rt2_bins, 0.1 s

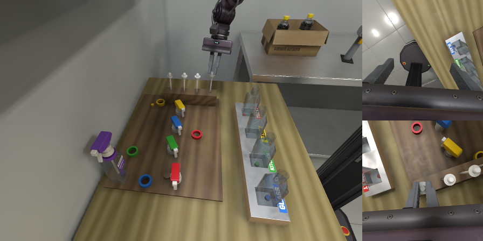R 142 -646 179, 39 15 -91, 35 -94 0, 11. L 441 -51 386, 0 0 -100, 0 -100 0, 110. Base. Camera 723 -284 562, -52 -49 -70, -67 74 -2

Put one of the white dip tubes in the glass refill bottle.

0 128 128 138 128 128 128 238 128 128 128 128 128 128 0 128 128 128
